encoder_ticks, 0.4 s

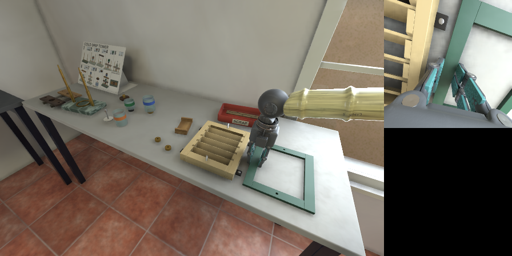R joints 121 42 61 118 107 74 85, 637 -127 20, 0 1 -100, -29 -96 0, 28. Torso joints 454. Base. Camera 136 17 498, 79 16 -59, 20 -98 0
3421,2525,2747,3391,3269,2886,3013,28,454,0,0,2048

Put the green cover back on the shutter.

3445,2526,2759,3383,3298,2908,3002,17,454,0,0,2048
